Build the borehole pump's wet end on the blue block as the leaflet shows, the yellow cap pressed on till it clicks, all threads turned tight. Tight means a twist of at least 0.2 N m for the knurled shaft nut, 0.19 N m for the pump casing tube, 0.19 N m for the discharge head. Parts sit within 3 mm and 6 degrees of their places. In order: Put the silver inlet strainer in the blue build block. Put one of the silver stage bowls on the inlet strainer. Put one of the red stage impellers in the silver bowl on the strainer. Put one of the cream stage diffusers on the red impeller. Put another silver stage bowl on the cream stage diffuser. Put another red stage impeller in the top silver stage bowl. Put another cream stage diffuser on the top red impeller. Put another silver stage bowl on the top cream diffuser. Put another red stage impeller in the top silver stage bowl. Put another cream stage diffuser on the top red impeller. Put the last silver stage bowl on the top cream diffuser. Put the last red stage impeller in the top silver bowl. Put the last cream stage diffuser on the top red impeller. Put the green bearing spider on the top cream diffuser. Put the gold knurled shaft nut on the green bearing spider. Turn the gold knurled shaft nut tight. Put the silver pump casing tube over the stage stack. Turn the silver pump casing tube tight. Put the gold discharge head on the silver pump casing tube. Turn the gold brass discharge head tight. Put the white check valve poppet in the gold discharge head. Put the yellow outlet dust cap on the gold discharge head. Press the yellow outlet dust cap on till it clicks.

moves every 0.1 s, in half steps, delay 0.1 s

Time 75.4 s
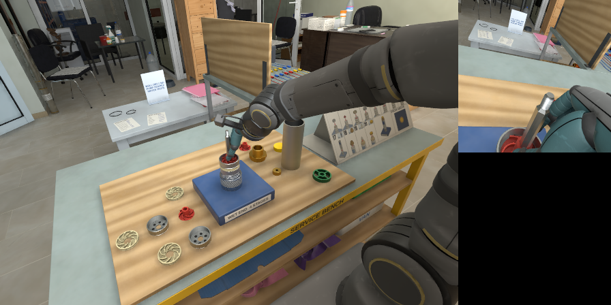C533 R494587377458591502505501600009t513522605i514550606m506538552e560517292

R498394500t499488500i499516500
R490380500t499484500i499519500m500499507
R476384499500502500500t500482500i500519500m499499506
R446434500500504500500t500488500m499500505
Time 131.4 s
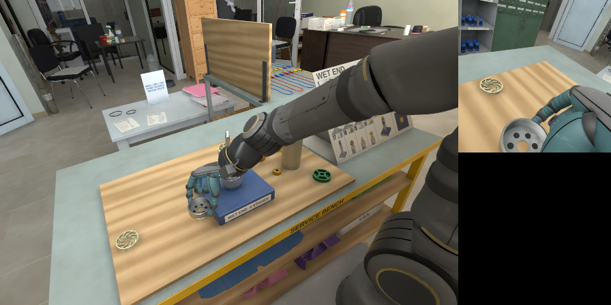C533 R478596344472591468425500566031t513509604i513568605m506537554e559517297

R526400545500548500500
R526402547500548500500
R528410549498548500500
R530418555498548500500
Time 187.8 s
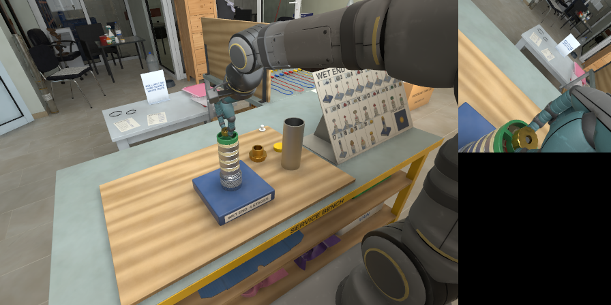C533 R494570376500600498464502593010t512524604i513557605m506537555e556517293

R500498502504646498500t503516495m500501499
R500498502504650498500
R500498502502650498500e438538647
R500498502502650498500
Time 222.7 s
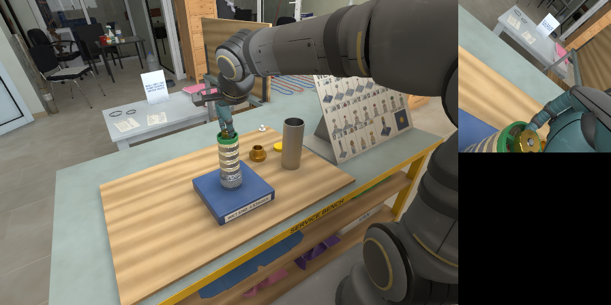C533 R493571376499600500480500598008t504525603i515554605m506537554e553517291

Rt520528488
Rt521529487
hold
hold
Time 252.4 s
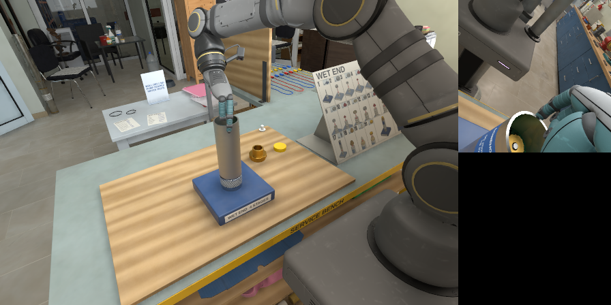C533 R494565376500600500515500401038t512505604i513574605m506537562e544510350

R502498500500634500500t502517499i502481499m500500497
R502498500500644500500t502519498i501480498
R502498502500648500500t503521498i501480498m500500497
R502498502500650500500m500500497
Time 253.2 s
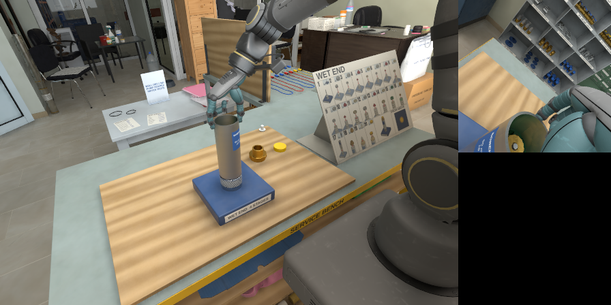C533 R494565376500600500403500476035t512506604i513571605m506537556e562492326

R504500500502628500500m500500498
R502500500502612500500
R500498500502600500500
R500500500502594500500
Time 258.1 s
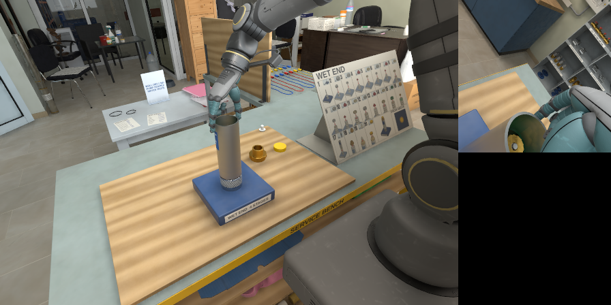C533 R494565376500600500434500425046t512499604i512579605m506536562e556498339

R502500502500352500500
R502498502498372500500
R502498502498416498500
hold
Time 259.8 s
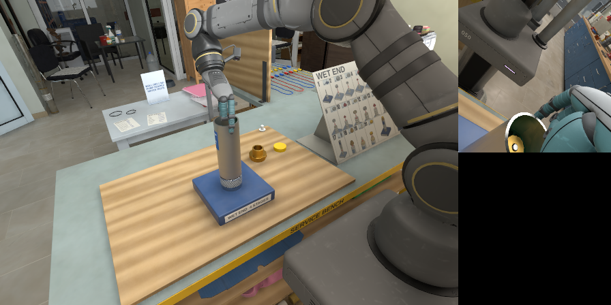C533 R494565376500600500527500404046t512499604i512579605m506536562e543511350

R500500502500508500500t500505500i500495500
R502500502500512502500t500504500i500495500
R502498502500524502500t500504500i500495500
R502498500500542500500t500501500i501500500
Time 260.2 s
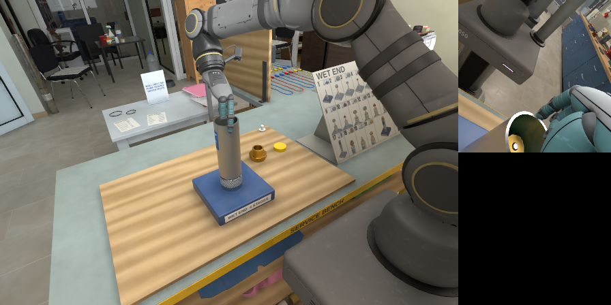C533 R494565376500600500524500403038t512504604i512574605m506536562e544511350

R502498500500576500500t501506500i501493500
R500500500500608500500t502514500i501486500m500500498
R502498502500632500500t503520499i501480498m500500497
R502498502500644500500
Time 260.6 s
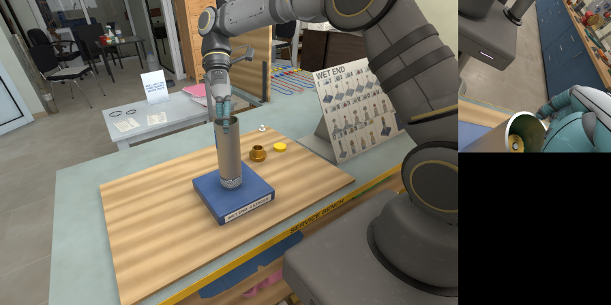C533 R494565376500600500489500401036t512505604i513572605m506536562e549507348

R502498502500648500500t503521498i501480498m500500497
R502498502500650502500m500500497
R502500502500650502500
R504500500500650502500m500500497
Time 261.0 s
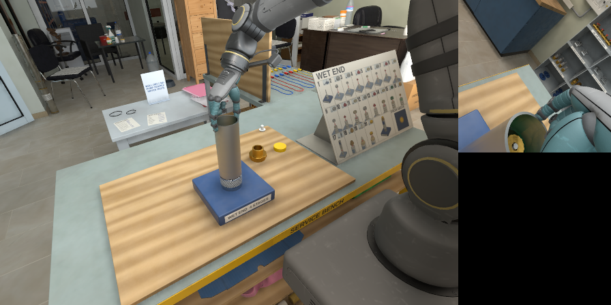C533 R494565376501600500421501439035t512506605i513572606m506536558e559496336

R504500500500646500500
R504500500500640500500
R504500500500626500500t502519498m500501498
R502500500502612502500
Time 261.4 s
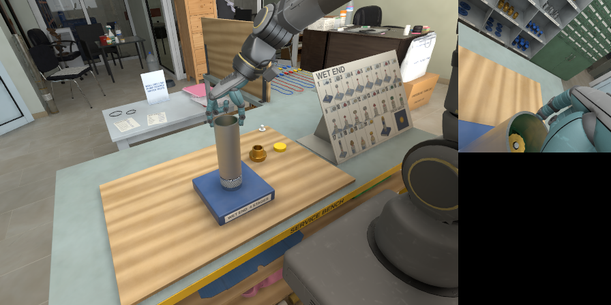C533 R494565376501600500401501516035t512507605i513573606m506536555e565490318

R502500500502600502500
R500500500502594500500
R500500500500592500500
R500500500502592500500
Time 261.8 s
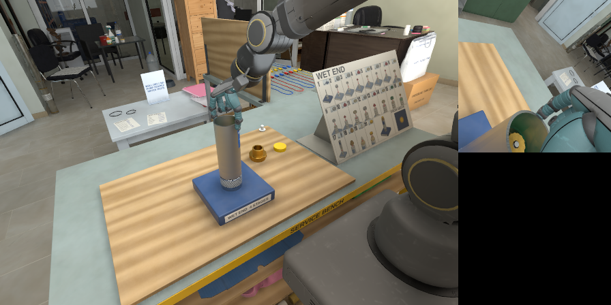C533 R494565376500600499427501569035t513508605i513573606m506537553e567489309

R500500500502600500500
R500500500502614498500
R500498502502630498500
R500498504504642498500
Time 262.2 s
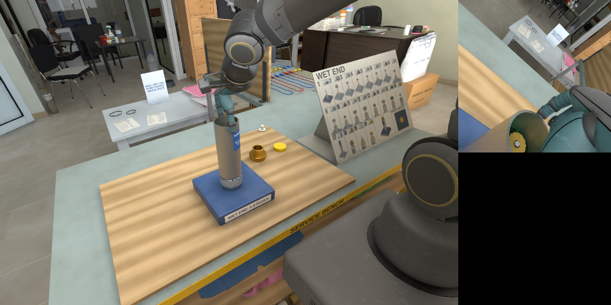C533 R494566375500600498473502596035t513508605i513574605m506537553e564489311

R500498504504646498500
R500498504504648498500
R502498502502650498500
R502500502502650498500e413572586
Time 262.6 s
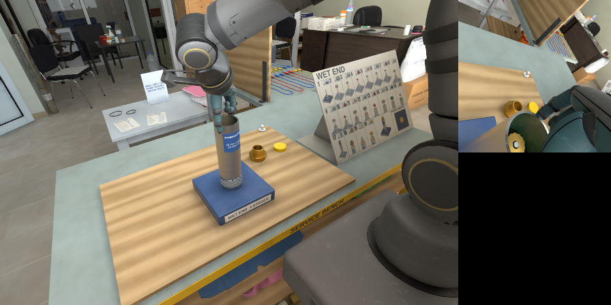C533 R494565376499600499550502587035t513507605i513573606m506537553e555494329

R502500500500632496500
R502500500500590496500
hold
hold
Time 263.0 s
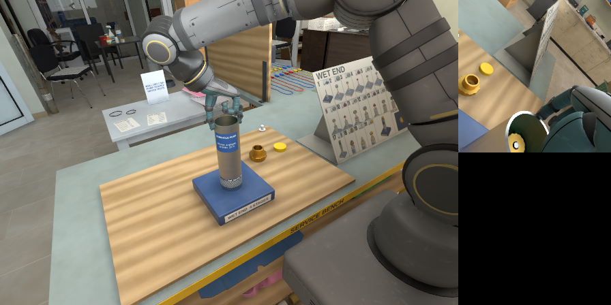C533 R494565376500600500595500531035t513507605i513572606m506537553e543504341

hold
hold
R502498502500496500500t502516499i501482498
R502498502500490500500t500507500i500493500
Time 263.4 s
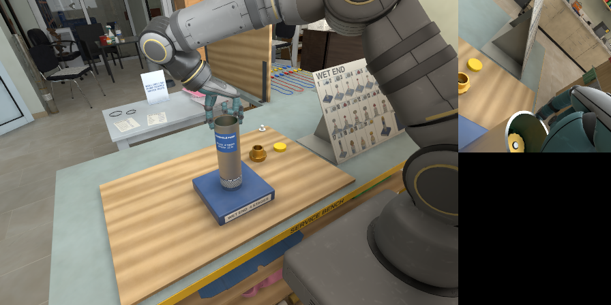C533 R494565376500600500597500524035t513506605i513572606m506537553e542506342

R502498500500476500500t500499500i500501500
R502500500500458500500
R502500500500424500500t499499500i500502500
R502498502500390502500t499498500i500502500
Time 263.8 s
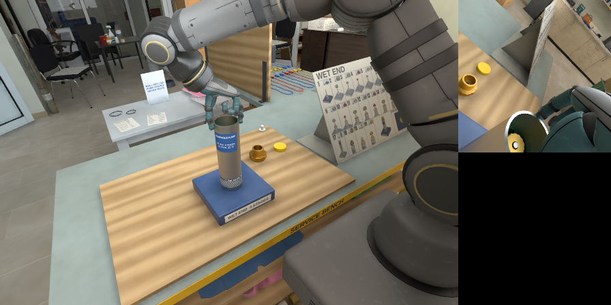C533 R494565376500600500592500538038t514504605i513574606m506537553e544504340

R502498500500366500500t499495500i500505500
R502498500500356500500i500506500m500499504
R502498500500352498500i500503500m500500505
R502500500500352500500m500500505
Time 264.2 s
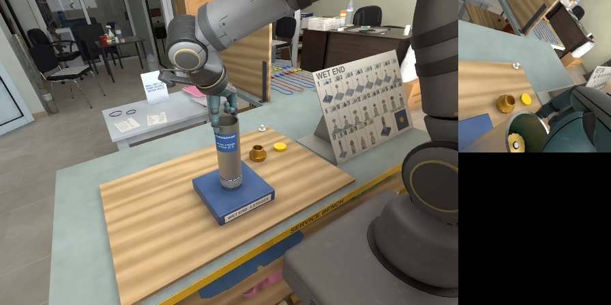C533 R494565376499600499545501589045t513500605i513580606m506537555e554495330

R502500500500360500500m500500505
R500500500500368502500m500500504
R500498502502380502500
R498494506504392504500
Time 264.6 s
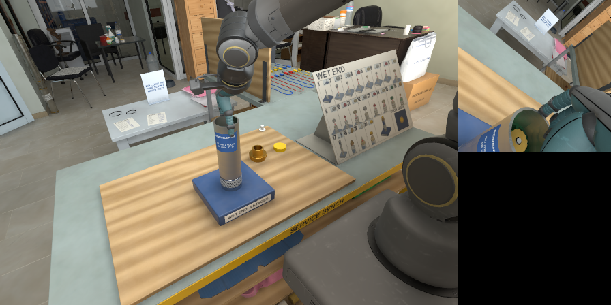C533 R494566375501600497469503595046t513499605i513579606m506537561e564490312

R500494506504400504500
R500496506502404502500
R500498506502402502500m500500501
R498498504502398502500
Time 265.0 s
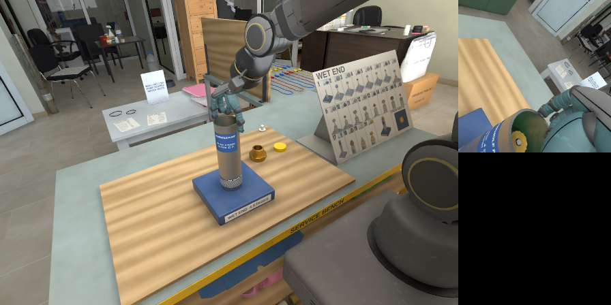C533 R495566375501600499424502565046t513499605i513579606m506537562e567489309

R496498504502390502500
R496496502500376504500
R496496502500362504500
R498498502500354504500
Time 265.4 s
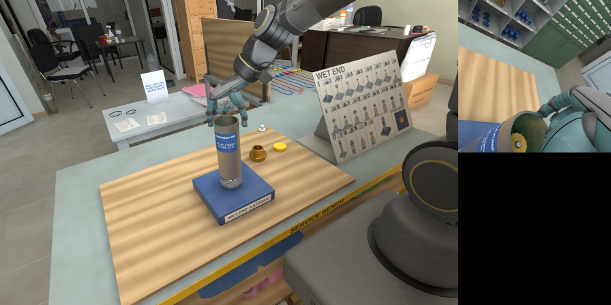C533 R494566375501600500400501508046t513499605i513579606m506537563e565490317

R500498502500350502500
R502500502498350502500
R502500502498350500500
R504500502498350500500
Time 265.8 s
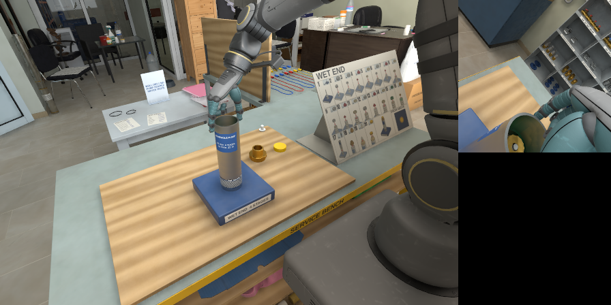C533 R494565376500600501427500432046t513499605i513579606m506537563e558495334

R502500502500352500500
R502500502500352500500
R502500502498374500500
R502498500498416498500
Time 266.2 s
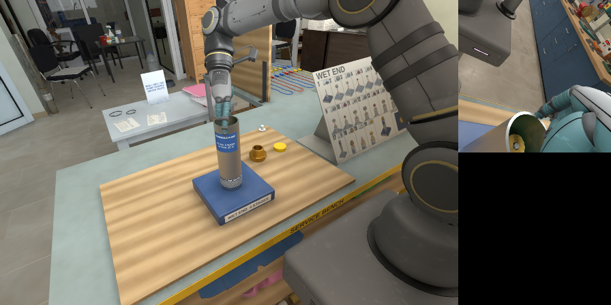C533 R494566376499600501501501400046t513499605i513579606m506537563e548507348

R502498500
hold
hold
hold
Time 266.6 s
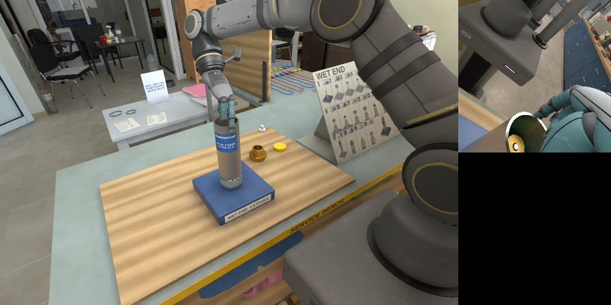C533 R494565376500600500527500404046t513499605i513579606m506537563e543511350

R500500502500502500500t500502500i500499500
R500500502500504500500t500505500i500496500
R500500502500508500500
R502498500500512500500t500504500i500497500
R502498500500524500500t500504500i500497500
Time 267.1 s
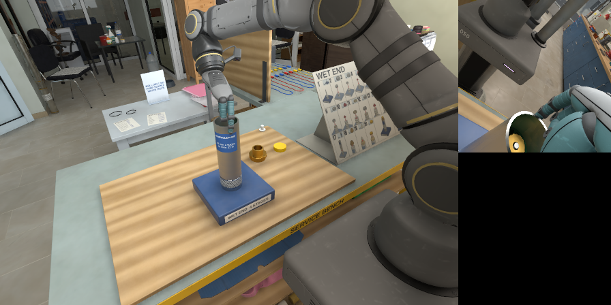C533 R494566376500600500525500403040t513503605i513576606m506537563e543512350

R502498500500542502500t500504500i500497500
R502498500500576500500t500499500i500497500
R502498500500610500500t501502500
R502498500500634500500t501511500i500491500m500500498
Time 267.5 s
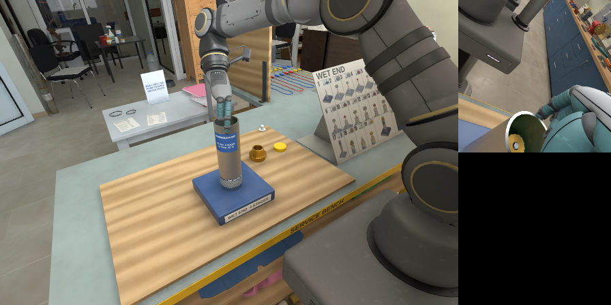C533 R494566376500600500498500400038t512504604i513573606m506537563e546509349

R502498502500644500500t502519499i501484499m500500497
R502498502500648502500t502520499i501483499
R502498502500648500500t502521498i501481498m500500497
R502500502500650500500m500500497
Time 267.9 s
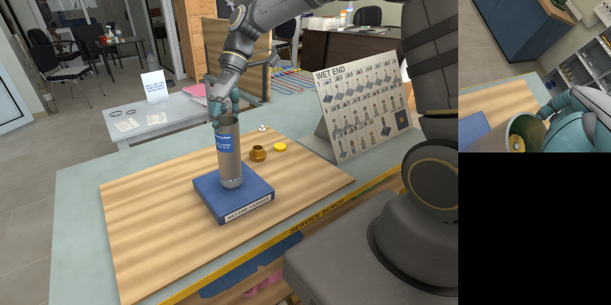C533 R494565376500600500428500431035t512506605i513572606m506537560e556498339

R502500502500648500500
R502500502500644502500t503520498m500500497
R502500500500640500500
R502500500502626500500
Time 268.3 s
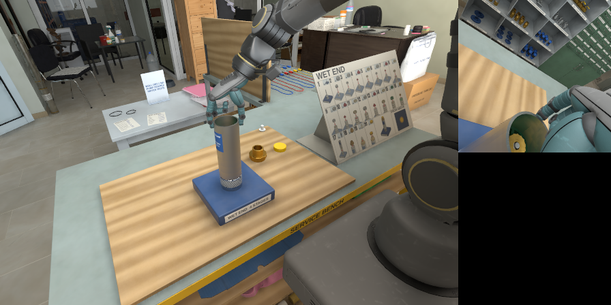C533 R494566376501600500400501506035t512507605i513572606m506537556e564491322

R502500500502612500500m500500498
R502500500502600502500
R500500500502594502500
R500500500502592500500t501517498m500501498
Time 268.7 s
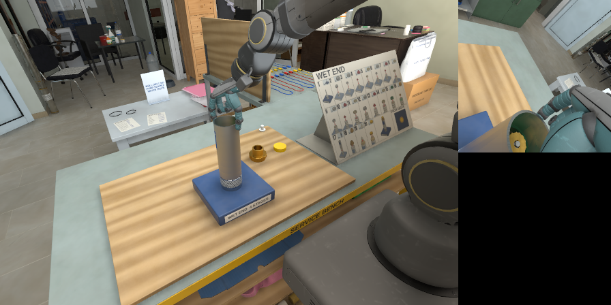C533 R494566376501600499423501564034t513508605i512574605m506537554e567489310

R500500502502592500500
R500500502502600498500
R500500502502616498500
R500498504502634500500
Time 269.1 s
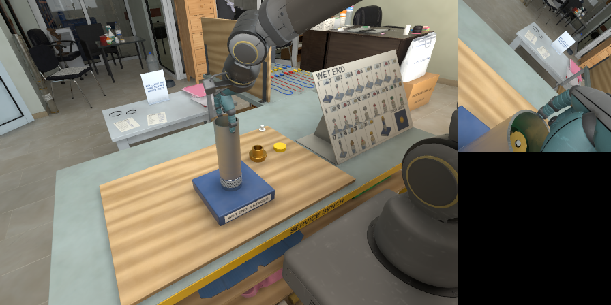C533 R494566375500600498466502594034t512509605i512574605m506538553e565489309

R500498504504644500500
R500498504504648498500
R502498504504650496500
R502498504502650496500
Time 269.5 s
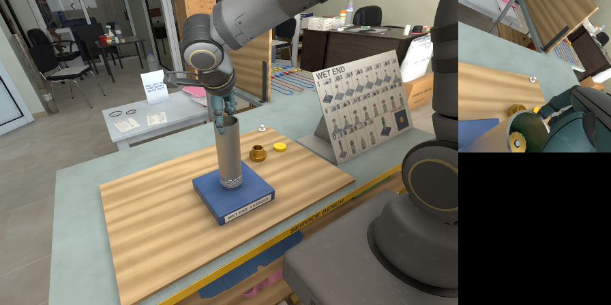C533 R494566375499600499542502591035t513508605i513574605m506538553e558492324

R502500502502650496500e413572586
R502500502502628498500
R502500500500584498500
R504498500500542498500
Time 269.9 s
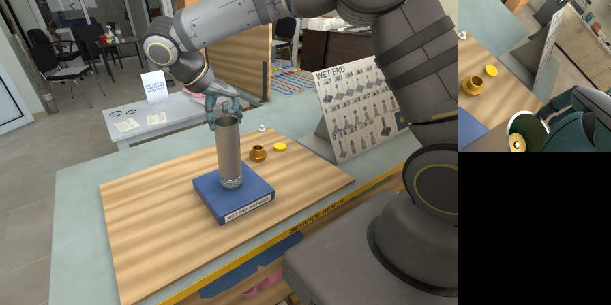C533 R494566376499600500594500535035t512507605i513573606m506538553e544503339

hold
hold
hold
R502498500500496500500t500516499i501484499
R502498500500490500500t500506500i500494500
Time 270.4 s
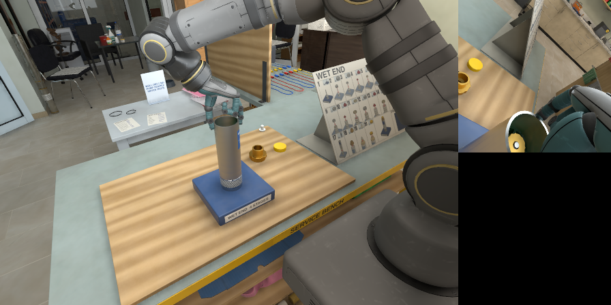C533 R494566376500600500597500524035t513507605i513572606m506538553e542505341

R502498500500476500500t500499500i500501500
R502498500500458500500i500501500
R502500502500424500500t499499500i500502500
R502500502500390502500t499498500i500502500
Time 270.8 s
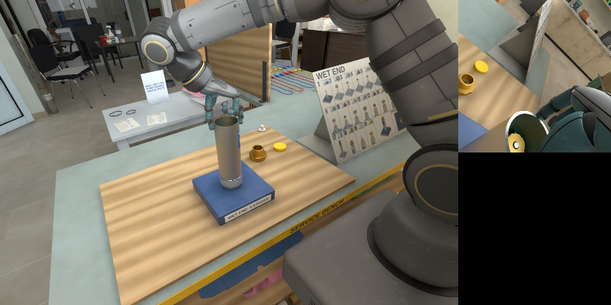C533 R494566376500600500594500534038t514505605i512574606m506538553e543504340

R502498502500366500500t499494500i500505500m500500501
R502498500500356500500m500499504
R502498498500352500500m500498506
R502500498500352500500t500499500m500499506
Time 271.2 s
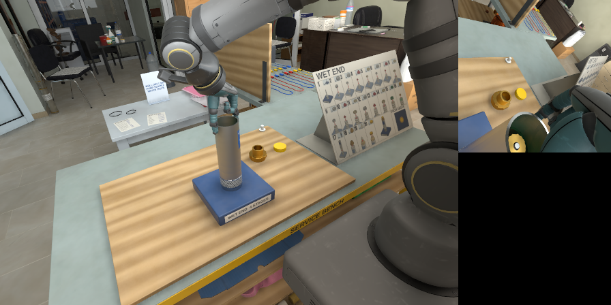C533 R494566376499600500554501584045t512500605i512578606m506538554e554495330

R502500498500360500500m500500505
R500500500502368500500m500500504
R500498504502380502500
R498496506502392504500
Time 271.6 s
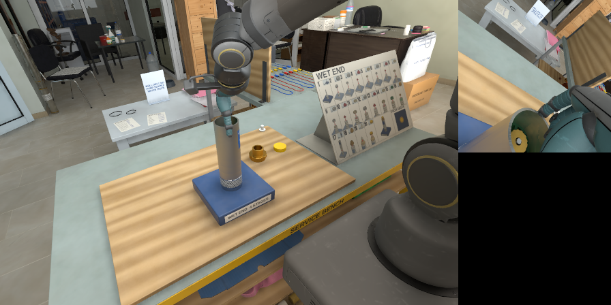C533 R494566375501600498478502597046t513499605i512579606m506537561e564489312

R500494508502400504500
R500496506502404502500
R500496506502402502500
R498496504502398504500
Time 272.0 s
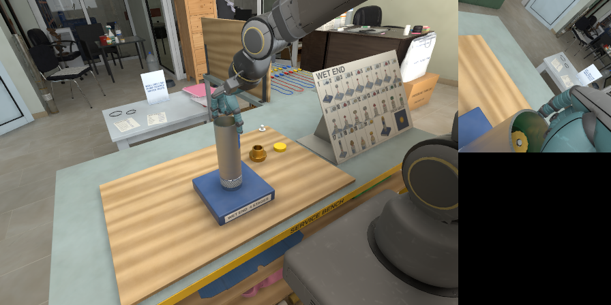C533 R495566375501600499428502569046t512499605i512580606m506536562e567489309

R496498502502390504500
R496496502500376504500
R496498502500362504500
R498498504500354502500
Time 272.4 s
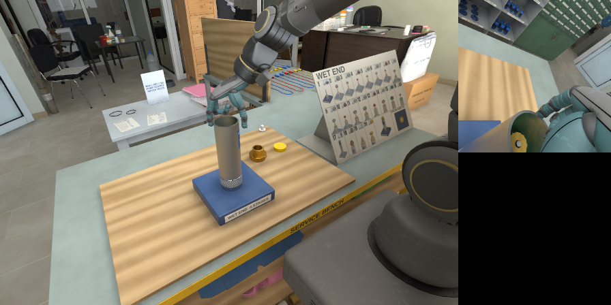C533 R494566375501600500402501518046t512499605i512580606m506536562e565490317

R500500502500350502500
R502500502500350502500
R502500500498350502500
R504500502498350500500
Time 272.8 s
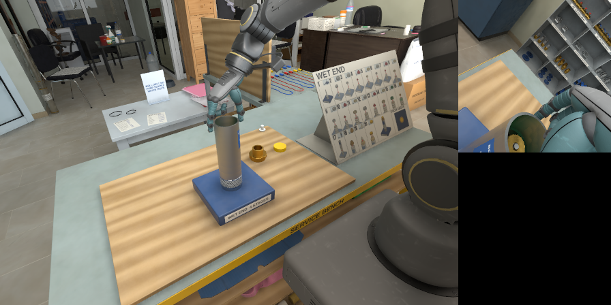C533 R494566376500600501420501440046t512499605i512580606m506536562e558495334

R502500502498352500500
R502500502500352500500
R502498502500374500500
R502498500500416498500
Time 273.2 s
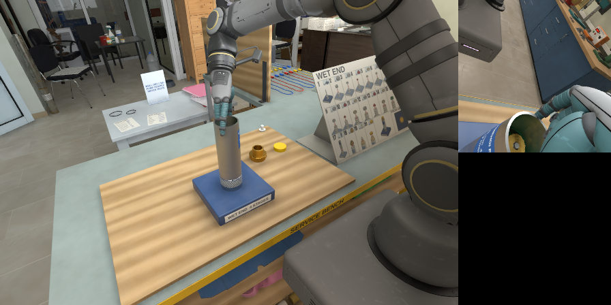C533 R494566376500600500491500400046t512499605i512580606m506536562e548507348

hold
hold
hold
hold
